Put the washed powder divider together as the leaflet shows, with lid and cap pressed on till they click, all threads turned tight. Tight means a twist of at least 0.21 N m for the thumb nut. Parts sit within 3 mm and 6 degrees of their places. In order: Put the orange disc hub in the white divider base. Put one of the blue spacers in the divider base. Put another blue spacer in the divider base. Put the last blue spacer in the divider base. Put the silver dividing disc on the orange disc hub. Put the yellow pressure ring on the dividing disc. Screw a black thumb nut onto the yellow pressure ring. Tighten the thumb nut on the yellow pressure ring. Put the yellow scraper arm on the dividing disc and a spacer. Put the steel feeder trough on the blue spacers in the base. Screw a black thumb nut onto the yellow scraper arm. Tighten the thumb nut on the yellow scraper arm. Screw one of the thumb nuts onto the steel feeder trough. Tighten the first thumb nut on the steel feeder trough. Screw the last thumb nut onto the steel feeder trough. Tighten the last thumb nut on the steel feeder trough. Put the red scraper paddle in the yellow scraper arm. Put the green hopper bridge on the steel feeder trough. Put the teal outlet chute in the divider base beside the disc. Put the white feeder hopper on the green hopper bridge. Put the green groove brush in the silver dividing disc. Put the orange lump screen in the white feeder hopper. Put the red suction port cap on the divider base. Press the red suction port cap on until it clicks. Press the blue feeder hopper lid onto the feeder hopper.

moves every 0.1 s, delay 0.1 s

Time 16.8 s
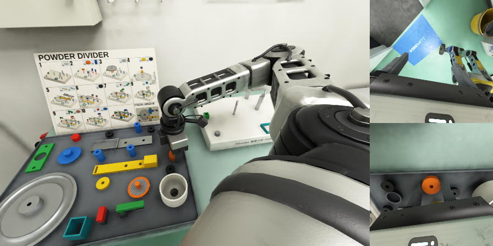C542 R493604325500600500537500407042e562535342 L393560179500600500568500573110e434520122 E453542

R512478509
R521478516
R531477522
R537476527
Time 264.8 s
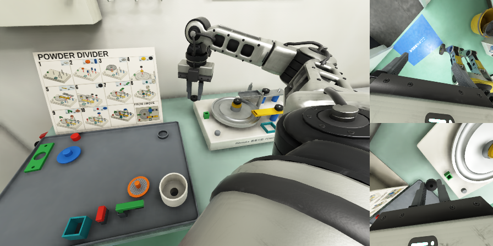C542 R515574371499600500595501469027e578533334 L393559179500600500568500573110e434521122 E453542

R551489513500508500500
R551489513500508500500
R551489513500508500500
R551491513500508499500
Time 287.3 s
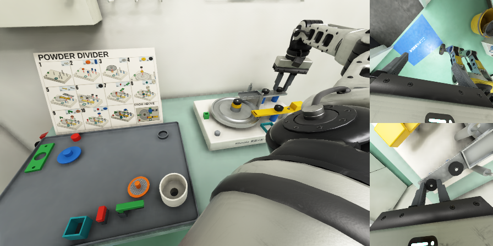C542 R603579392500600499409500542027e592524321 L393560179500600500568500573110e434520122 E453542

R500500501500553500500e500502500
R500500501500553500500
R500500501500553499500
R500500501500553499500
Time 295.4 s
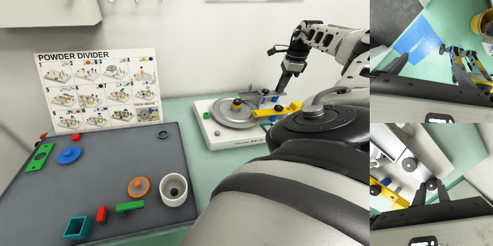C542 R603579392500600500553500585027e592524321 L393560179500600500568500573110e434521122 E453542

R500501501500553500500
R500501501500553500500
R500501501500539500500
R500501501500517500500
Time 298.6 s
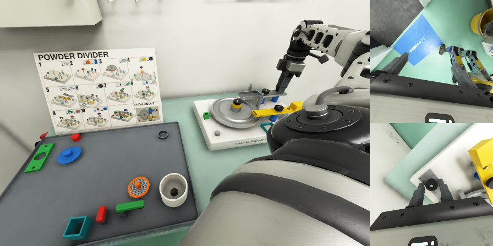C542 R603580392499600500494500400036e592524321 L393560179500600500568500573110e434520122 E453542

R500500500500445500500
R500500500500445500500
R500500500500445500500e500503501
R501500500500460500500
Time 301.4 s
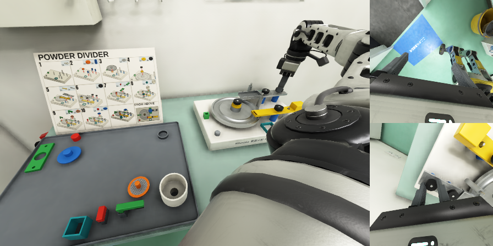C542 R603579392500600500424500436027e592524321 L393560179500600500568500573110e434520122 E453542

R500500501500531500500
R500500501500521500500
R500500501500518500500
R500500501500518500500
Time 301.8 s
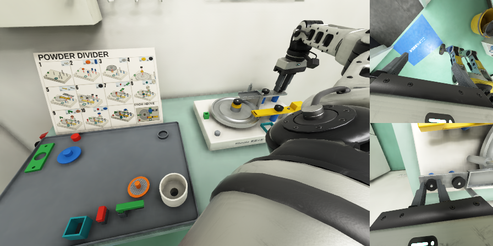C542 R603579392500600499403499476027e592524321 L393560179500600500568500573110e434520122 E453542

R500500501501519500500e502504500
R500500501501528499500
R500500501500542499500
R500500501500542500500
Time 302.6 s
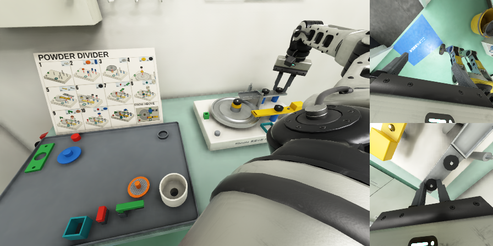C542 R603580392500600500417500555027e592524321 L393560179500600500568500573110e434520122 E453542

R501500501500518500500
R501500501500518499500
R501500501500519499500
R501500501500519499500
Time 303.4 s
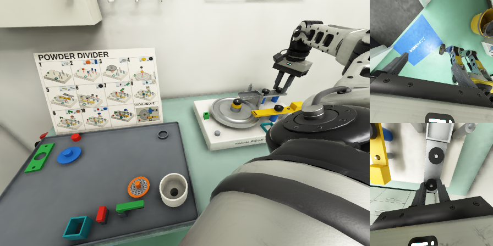C542 R603580392499600500442500582027e592524321 L393560179500600500568500573110e434520122 E453542

hold
hold
R500500500500508500500
R500500500500518500500
R500500500500524500500
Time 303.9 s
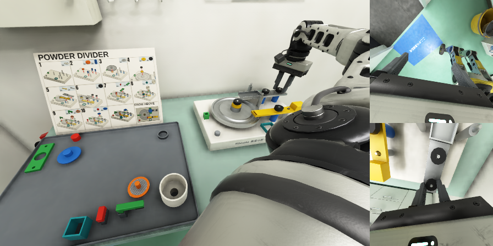C542 R603580392500600500448500585027e592523321 L393560179500600500568500573110e434520122 E453542

R500500500500525500500
R500500500500524500500
R500500500500522500500
R500500500500518500500
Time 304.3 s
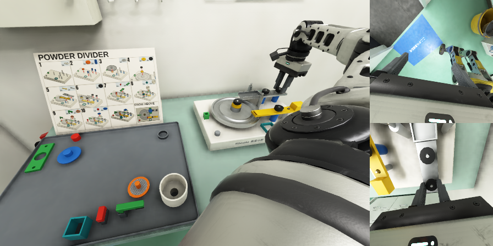C542 R603580392500600500478500598028e592523321 L393560179500600500568500573110e434520122 E453542

R500500500500514500500
hold
R501500500
hold
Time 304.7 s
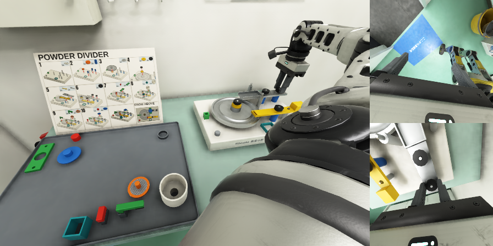C542 R603580392499600500493500600029e592523321 L393560179500600500568500573110e434520122 E453542

hold
R501500500500502500510
hold
hold
hold
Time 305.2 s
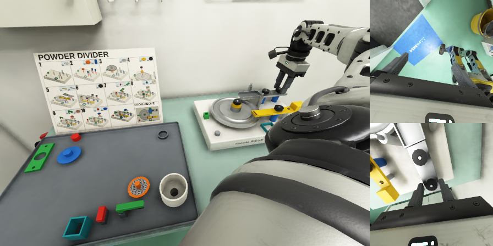C542 R603580392499600500494500600039e592523321 L393560179500600500568500573110e434520122 E453542

R499495500
R499486500
R496481497499500500486
R491480493499499500500e504494493
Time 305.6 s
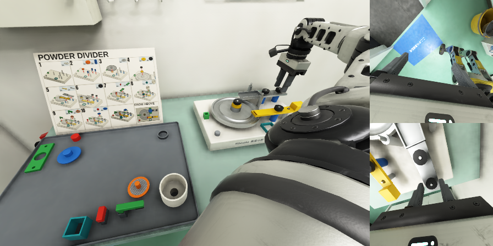C542 R603576392499600500494500600039e592522320 L393560179500600500568500573110e434520122 E453542

R481482487500497500500e511492483
R471485479500495500500
R463488473500492500500
R458490470500488500500
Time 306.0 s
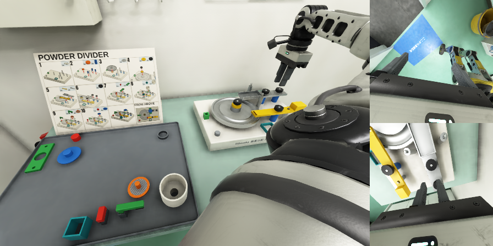C542 R593569385500600500489500599025e598517311 L393560179500600500568500573110e434520122 E453542

R455492468500486500500
R454496467499485501500
R455501467499484501500e505497488
R455504468499484501500e504501492
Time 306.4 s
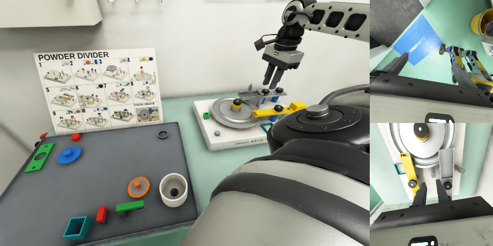C542 R574566371501600500468500595025e601513303 L393560179500600500568500573110e434521122 E453542

R454505468499484501500e502502497
R454506468500485501500e500501500
R454507468500485501500e499503504
R455507467499484500500e497505510
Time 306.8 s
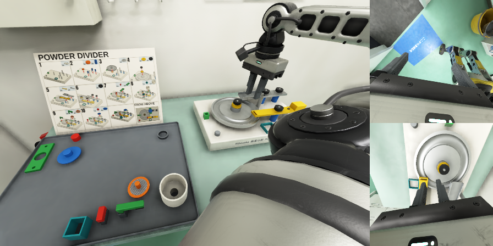C542 R554568357500600500447500585025e602514303 L393560179500600500568500573110e434520122 E453542

R455507468499484500500e495507515
R455507468499485501500e490509521
R454507468499485501500e487513527
R455507468500485501500e482518532
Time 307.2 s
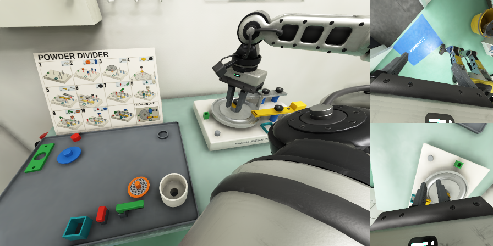C542 R535571343501600500429501570025e598518312 L393560179500600500568500573110e434520122 E453542

R455507468500485501500
R455507468499485500500
R455508468499485500500
R456508468500485501500
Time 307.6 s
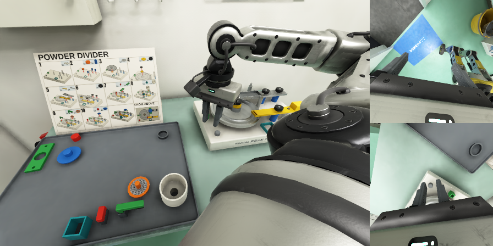C542 R515574328501600500414501552025e583532330 L393560179500600500568500573110e434520122 E453542

R456507468500485501500
R455506468499484500500e429532529
R454507467499484500500e430515522
R455507467500485501500e434501515
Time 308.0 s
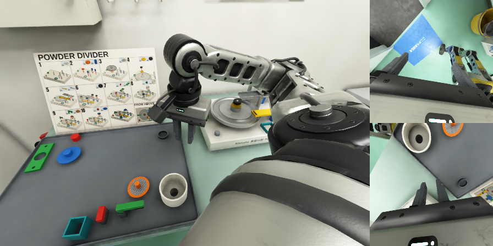C542 R495577314501600499405501530025e554545344 L393560179500600500568500573110e434520122 E453542

R456507467500485501500e436493509
R455507468500485500500e438486505
R455507468500485500500e438487498
R456507467499484501500e442490492
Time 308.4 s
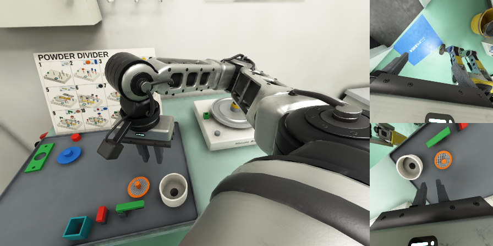C542 R475580300501600500400501508025e525541346 L393560179500600500568500573110e434520122 E453542

R456507468499485501500e445491487
R457507470499488501500e448495482
R463507473499492501500
R471509479499495501500
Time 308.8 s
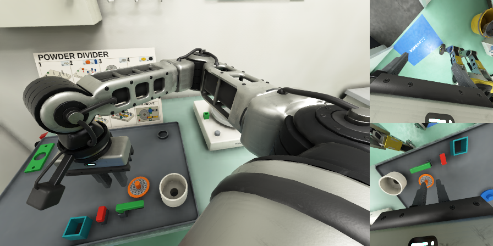C542 R457583287501600500401501488025e503538339 L393559179500600500568500573110e434521122 E453542

R481513486
R490517492499499500500
R496516497
R498512499
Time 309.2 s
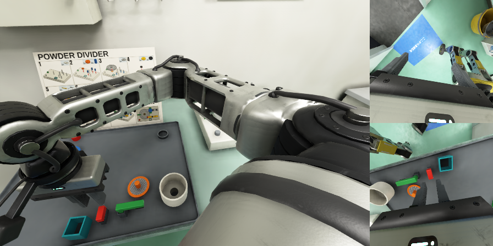C542 R450589282501600500401501484025e497541335 L393559179500600500568500573110e434521122 E453542

R499507500500500501500
hold
hold
hold
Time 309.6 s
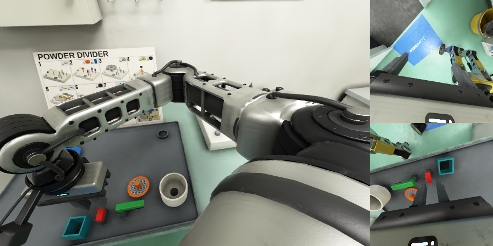C542 R449592281500600499401500484025e497542335 L393559179500600500568500573110e434521122 E453542

hold
hold
R503504495500499500500
R506509491501497500500
R505512493
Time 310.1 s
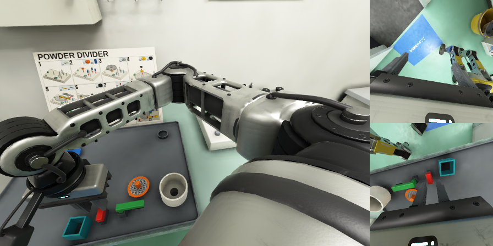C542 R451594280500600500402500482025e497544335 L393559179500600500568500573110e434521122 E453542

R502512497
R500510500
R500507500
R500505500
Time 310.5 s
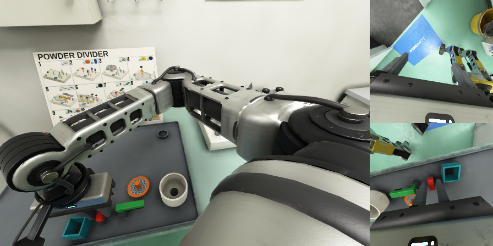C542 R451598279500600500402500482025e497546334 L393559179500600500568500573110e434521122 E453542

R500504500
hold
hold
R500500500500500500476
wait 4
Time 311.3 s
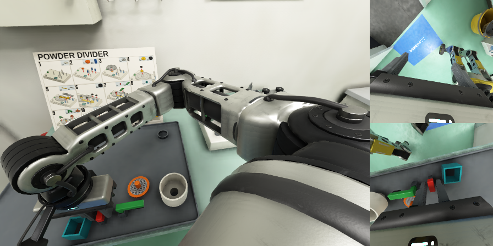C542 R451599279500600500402500482025e497546334 L393559179500600500568500573110e434521122 E453542

hold
hold
hold
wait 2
R500491501
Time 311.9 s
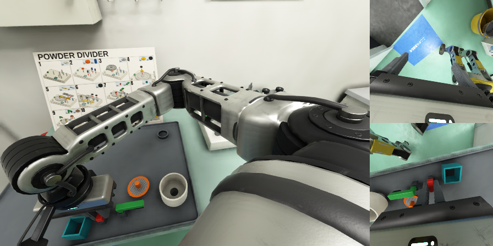C542 R451599279500600500402500482013e497546334 L393559179500600500568500573110e434521122 E453542

R501481502
R504473506
R508470512
R514472521
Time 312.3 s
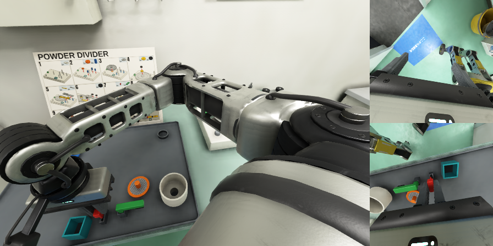C542 R452590281500600500402500482013e499541336 L393559179500600500568500573110e434521122 E453542

R520477529
R527484535
R532491538
R536494538
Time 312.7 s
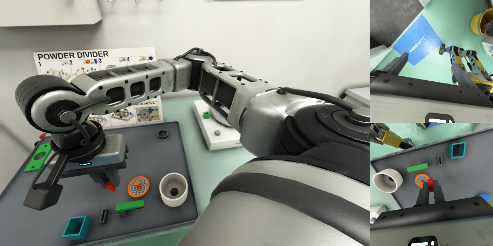C542 R462581294499600500402500482013e517537344 L393559179500600500568500573110e434521122 E453542

R538495537
R540494535
R542494533e562493499
R543494531e562491493
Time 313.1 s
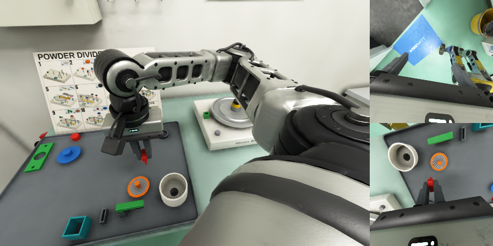C542 R477579308500600500402500482013e537536347 L393559179500600500568500573110e434521122 E453542

R544494530
R545495528
R546495527
R547494526
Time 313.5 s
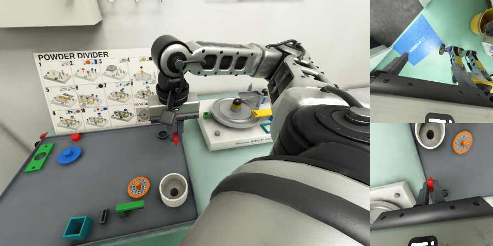C542 R499577323500600500402500482013e571533338 L393560179500600500568500573110e434521122 E453542

R548494524
R548494523
R548494523
R548494523e535497460
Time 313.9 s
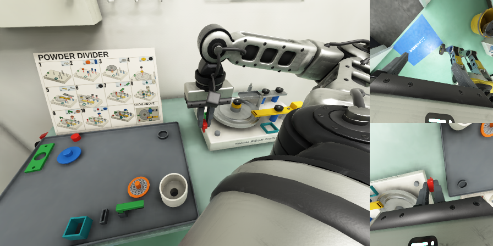C542 R520574333500600500402500482013e593529321 L393560179500600500568500573110e434521122 E453542

R548494523
R548494523
R548495523500500499500
R547495522e513499474
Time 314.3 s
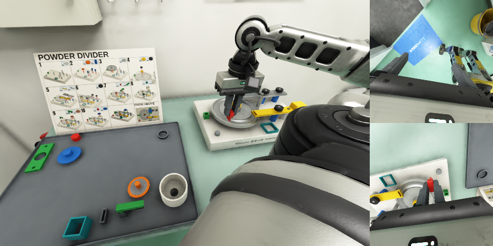C542 R541571343500600500402500482013e603528305 L393560179500600500568500573110e434521122 E453542

R545495521e509502480
R538496519e506497485
R530499516e503490490
R520504511e502491493
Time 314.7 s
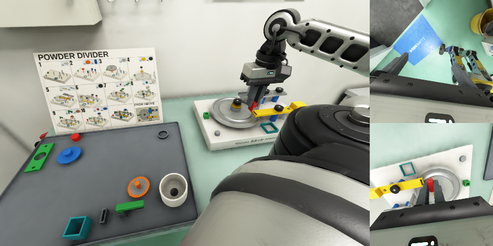C542 R559569352500600500402500482013e606527298 L393559179500600500568500573110e434520122 E453542

R512509507
R507510503
R503508502
hold
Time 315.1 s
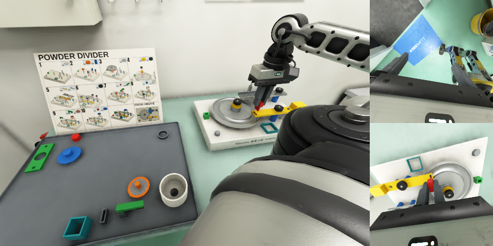C542 R565573354500600500402500482013e606526296 L393560179500600500568500573110e434521122 E453542

R499501500
hold
hold
hold
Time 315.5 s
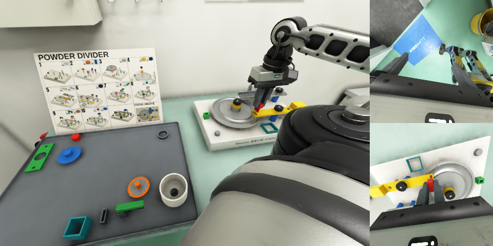C542 R564574354500600500402500482013e606526296 L393560179500600500568500573110e434521122 E453542

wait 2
R500501500500501500500
R500503501
R500505501500501500500
R499506500
R499506500
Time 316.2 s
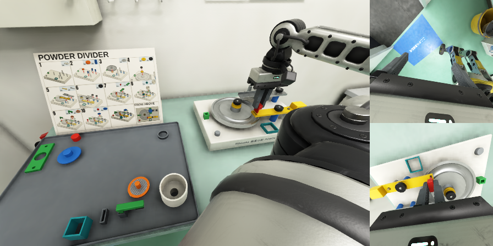C542 R564576355500600500401500483013e606526297 L393560179500600500568500573110e434521122 E453542

R500505500
R501505500
R501505500
R500506500
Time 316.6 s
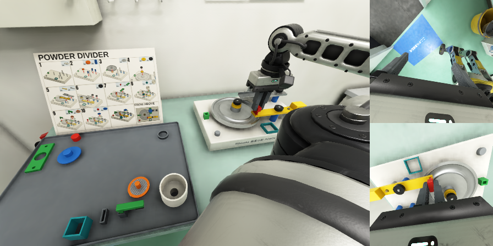C542 R564578355500600500401500483013e607526296 L393560179500600500568500573110e434521122 E453542

R500506500
R500505500
R500505500
R500505500
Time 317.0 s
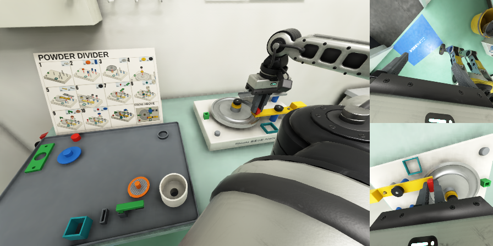C542 R564580355500600500401500483013e607526296 L393560179500600500568500573110e434521122 E453542

R500503500
R500501500
hold
hold
R500501500499500500510
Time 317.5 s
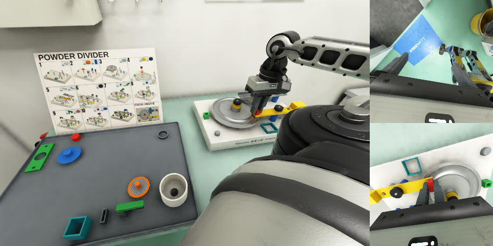C542 R564581355500600500401500483013e607526296 L393560179500600500568500573110e434521122 E453542

hold
R499501500500500500500
hold
R500496500
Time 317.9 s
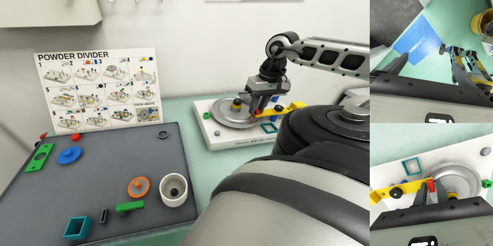C542 R564581355500600500401500483023e606526297 L393560179500600500568500573110e434521122 E453542

R501488500
R500484500e501503499
R500483500
R500486500
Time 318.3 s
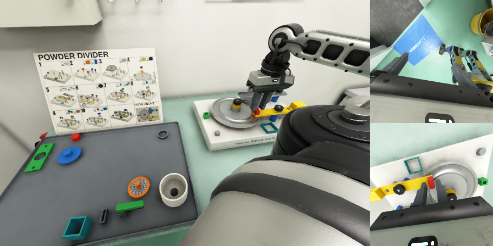C542 R564575355500600500401500483023e606526297 L393559179500600500568500573110e434521122 E453542

R500490500
R500495500
R500498500
hold
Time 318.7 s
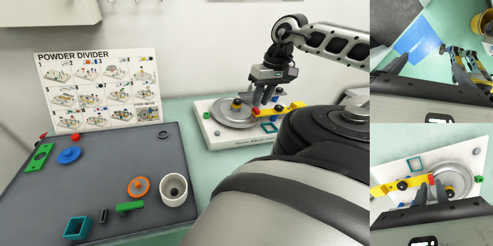C542 R564572355500600500401500483023e606526297 L393559179500600500568500573110e434521122 E453542

hold
B500500501
B500500509
B500500525
R499500501 L500500499 B500500542
B500500555
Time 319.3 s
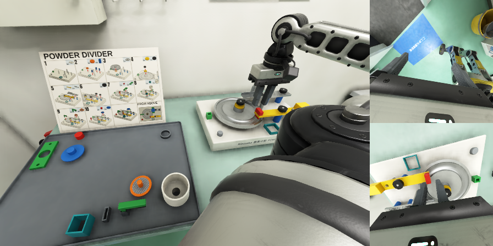C542 R564572355500600500401500483023e605526299 L393559179500600500568500573110e436520121 E453542

R499500500 L500500499 B500500563
R499500500 B500500565
B500500561
B500500552
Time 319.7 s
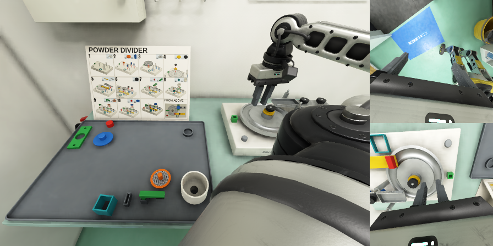C542 R564572355500600500401500483023e604526300 L393559179500600500568500573110e437520121 E453542

B500500539
R501500500 B500500522
R501500499 L500500501
R502500499
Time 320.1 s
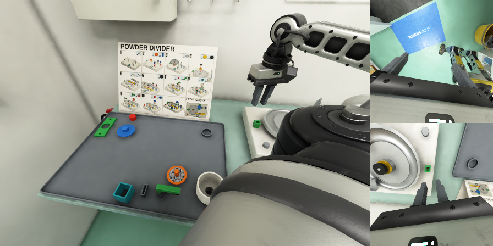C542 R564572355501600500401500483023e606526297 L393559179500600500568500573110e434520122 E453542

R501500500500500501500 L500500501
hold
hold
R492497500
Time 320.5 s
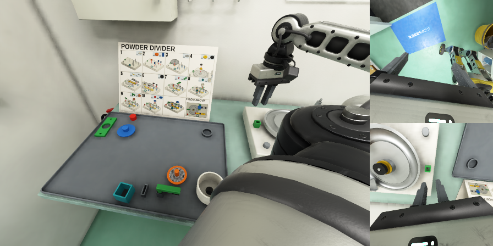C542 R564572355500600500401500483023e606526297 L393559179500600500568500573110e434521122 E453542

R482495501
R469498501500501500500
R459504501500502500500
R451507502500503500500
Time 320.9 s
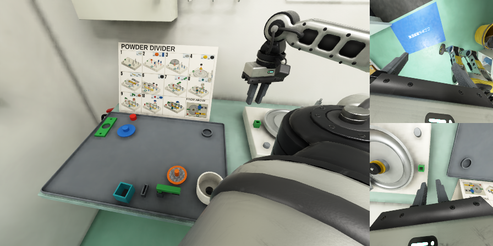C542 R554571355500600500401500485023e603526305 L393559179500600500568500573110e434521122 E453542

R447508502500503500500
R445509502500503500500
R445509502500503500500
R445509502500504500500
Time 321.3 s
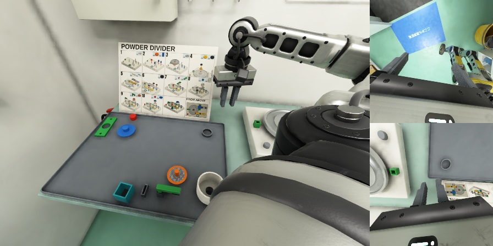C542 R531575356500600500401500489023e591529323 L393559179500600500568500573110e434521122 E453542

R446509502500504500500
R446509502501503500500
R446508502501503501500
R446508502500504501500e454509525
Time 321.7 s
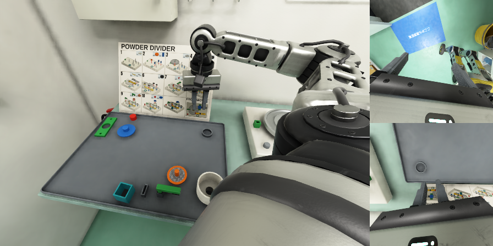C542 R507579357501600500400501494023e572535337 L393559179500600500568500573110e434521122 E453542

R446509502500504500500
R445508502500503500500
R445509502500503501500
R446509502501503501500
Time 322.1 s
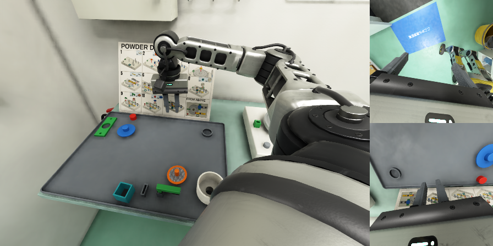C542 R483582358501600499400501500023e550539345 L393559179500600500568500573110e434521122 E453542

R446509502501503500500
R446509502500503500500
R446509502500504501500
R446509502501504501500
